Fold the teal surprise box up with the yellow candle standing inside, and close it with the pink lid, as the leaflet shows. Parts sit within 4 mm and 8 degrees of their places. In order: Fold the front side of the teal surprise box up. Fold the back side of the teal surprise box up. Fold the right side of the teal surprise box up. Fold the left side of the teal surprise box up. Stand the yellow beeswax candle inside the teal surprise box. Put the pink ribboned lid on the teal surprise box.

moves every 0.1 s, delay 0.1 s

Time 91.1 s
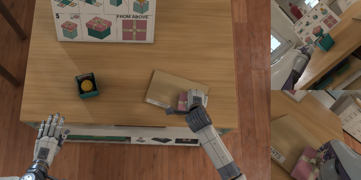C574 R560818328500600500519500598057t515496624i515594625m506544574r490540566l478539559e593776229 L431807288506593537484538409029t556396574i527357597m505347601r483355597l460379587e346801239

Rt500506501i501496501m500500499
Rt500506501i501492501m500500497r500500497l501500498
Rt500507501i500492501
Rm500500497r500500497l501500497
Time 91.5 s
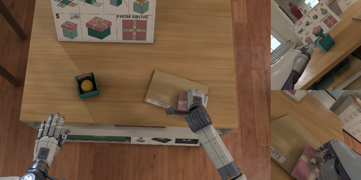C574 R560818328500600500519500598055t515498624i515594625m506544572r490540564l479539558e593776229 L431807288506593537484538409029t556396574i527357597m505347601r483355597l460379587e346801239

Rm500500497r500500497
Rm500500497l500500498
hold
Rm500500497r500501498l500501498
R498494500
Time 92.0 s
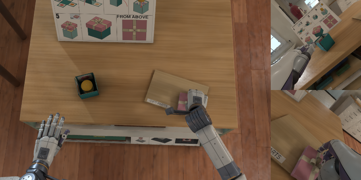C574 R560818328500600500519500598055t515498624i515593625m506544568r490540561l479539555e593776229 L431807288506593537484538409029t556396574i527357597m505347601r483355597l460379587e346801239

R494484501
R482475503500498500500r499501499
R466472506500495500500
R452477508499493500500
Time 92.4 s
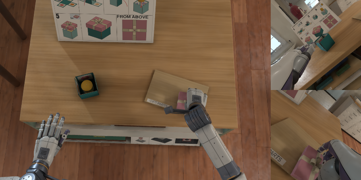C574 R557813328500600500518500598055t515498624i515593625m506544566r490541559l479540554e592774231 L431807288506593537484538409029t556396574i527357597m505347601r483355597l460379587e346801239

R444484509500492500500e478491528
R442490509500492500500e476492528
R442492509500492500500e474492528
R442492510500492500500e471492528
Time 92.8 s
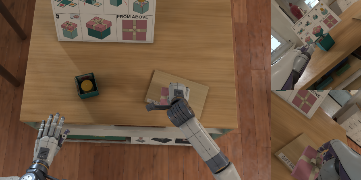C574 R538807331500600500509500600055t515498624i515593625m506544566r490541559l479540554e585771240 L431807288506593537484538409029t556396574i527357597m505347601r483355597l460379587e346800239

R442491510500492500500
R442492509500492500500
R441491509500492500500
R441492509500492500500
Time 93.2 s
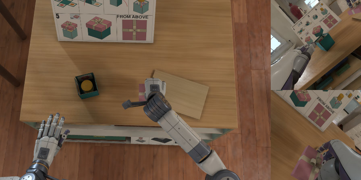C574 R516803335500600500498500600055t515498624i515593625m506544566r490541559l479540554e573768251 L431807288506593537484538409029t556396574i527357597m505347601r483355597l460379587e346801239

R441492510501492500500e461492523
R442492510501492500500e458492522
R442492509501492500500e458493519
R442492509500492500500e455494517
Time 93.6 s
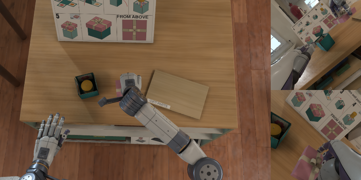C574 R493800338500600500488500599055t515498624i515593625m506544566r490541559l479540554e558766260 L431807288506593537484538409029t556396574i527357597m505347601r483355597l460379587e346800239

R442492509500492501500
R441492509500493500500
R441492509500494500500
R447495508
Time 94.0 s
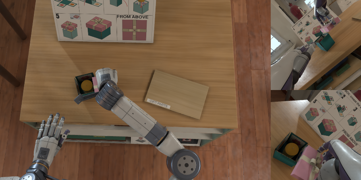C574 R472797342500600499478501597055t515498624i515593625m506544566r490541559l479540554e540764266 L431807288506593537484537409029t556396574i527357597m505347601r483355597l460379587e346800239

R458499507
R473503504
R487503503
hold
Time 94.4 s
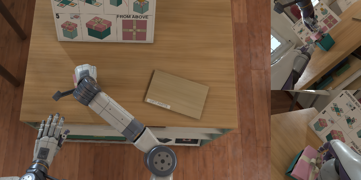C574 R455797344501600499475501597055t515498624i515593625m506544566r490541559l479540554e523763268 L431807288506593537485538409029t556396574i527357597m505347601r483355597l460379587e346800239

hold
hold
R500502497506499498500e510495499
R499504494511499495500
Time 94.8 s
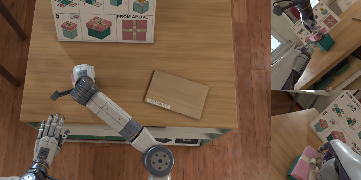C574 R454797345500600500475500597055t515498624i515593625m506544566r490541559l479540554e522764268 L431807288506593537484538409029t556396574i527357597m505347601r483355597l460379587e346800239

R498506492514499493500
R497507493513500493500
R497507496509500495500
R499506499
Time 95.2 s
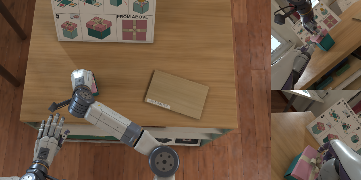C574 R453799343509598517473486595055t515498624i515593625m506544566r490541559l479540554e527762267 L431807288506593537484538409029t556396574i527357597m505347601r483355597l460379587e346800239

R502504503
R504502506
R504501507
R504500508
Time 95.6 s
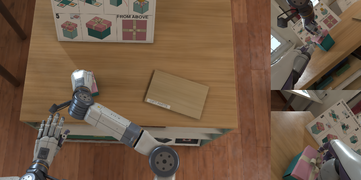C574 R454801344510598518473485595055t515498624i515593625m506544566r490541559l479540554e527763267 L431807288506593537484538409029t556396574i527357597m505347601r483355597l460379587e346800239

R503502506496500502500
R503504506492500504500
R503506504490500506500
R502506504490500506500
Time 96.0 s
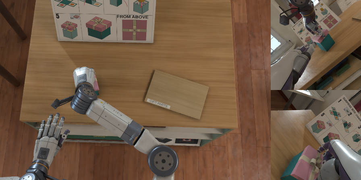C574 R455802346507599512474490596055t515498624i515593625m506544566r490541559l479540554e526764268 L431807288506593537484538409029t556396574i527357597m505347601r483355597l460379587e346800239

R502505503492500505500
R501505502493500504500
R501507501
R500508499498500501500
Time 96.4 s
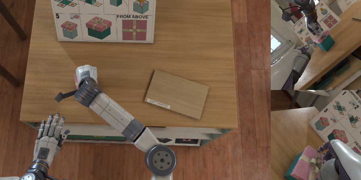C574 R455804347500600501474499597055t515498624i515593625m506544566r490541559l479540554e525766268 L431807288506593537484538409029t556396574i527357597m505347601r483355597l460379587e346800239

R499508498
R499507498
R499506499
R500505500
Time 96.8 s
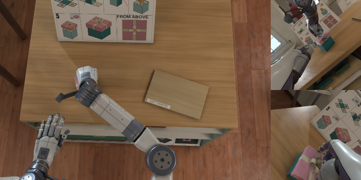C574 R455807346500600501474499597055t515498624i515593625m506544566r490541559l479540554e525768268 L431807288506593537484538409029t556396574i527357597m505347601r483355597l460379587e346800239

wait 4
Rt500505501i500495501
Rt500502500i500498500
Rt500499500i500501500
Rt500497500i500503500
Rt500495500i500505500
Rt500494499i500507499m500500504r500500502l500500502
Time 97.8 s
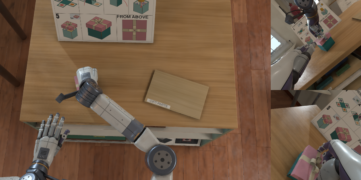C574 R455808346500600501474499597059t515496624i515596625m506544566r490541559l479540554e525769268 L431807288506593537484538409029t556396574i527357597m505347601r483355597l460379587e346800239

Rt500496500m500500506l500499504
Rm500500506
Rm500500504r500500502l501499503
hold
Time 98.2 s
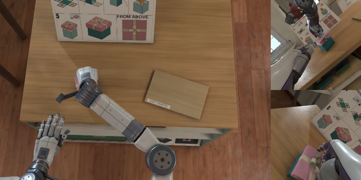C574 R455808346500600501474499597068t515490624i515602624m506544572r490541561l478539557e525769268 L431807288506593537484538409029t556396574i527357597m505347601r483355597l460379587e346800239

Rr500500502l501500502
Rm500500501r500500502l500500501
Rr500500502
Rr500500502
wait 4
R500498500
R500488500
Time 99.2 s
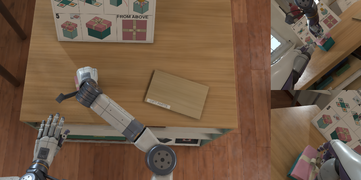C574 R455808346500600501474499597068t515490624i515602624m506544574r490541566l478539559e525769268 L431807288506593537484538409029t556396574i527357597m505347601r483355597l460379587e346800239

R501475499
R507461496501499501500e507479497
R515454492503498502500
R529458485507496503500
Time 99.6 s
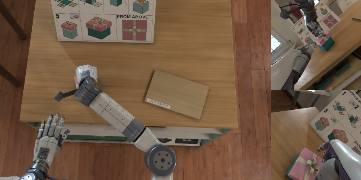C574 R456800346500600501474499596068t515491624i515603624m506544574r490541566l478539559e525765268 L431807288506593537484538409029t556396574i527357597m505347601r483355597l460379587e346800239

R540468478510494503500
R550477474511492504500
R551484474511492504500e572504476
R543489478509493504500
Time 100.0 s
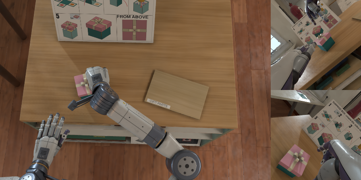C574 R469786339495599513467487594068t515491624i515603624m506544574r490541566l478539559e546761264 L431807288506593537484538409029t556396574i527357597m505347601r483355597l460379587e346800239

R532493483507495503500
R517496490
R507499496501499500500
hold
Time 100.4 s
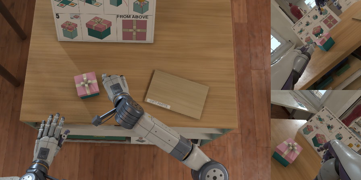C574 R482783333490597522462476589068t515491624i515603624m506544574r490541566l478539559e564763256 L431807288506593537484538409029t556396574i527357597m505347601r483355597l460379587e346801239

hold
hold
hold
hold
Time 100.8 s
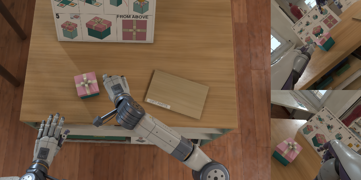C574 R482783332490597522462476589068t515491624i515603624m506544574r490541566l478539559e564763256 L431807288506593537484538409029t556396574i527357597m505347601r483355597l460379587e346801239

hold
hold
hold
hold
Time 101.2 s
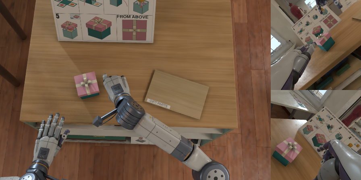C574 R482783332490597522462476589068t515491624i515603624m506544574r490541566l478539559e564763256 L431807288506593537484538409029t556396574i527357597m505347601r483355597l460379587e346801239

hold
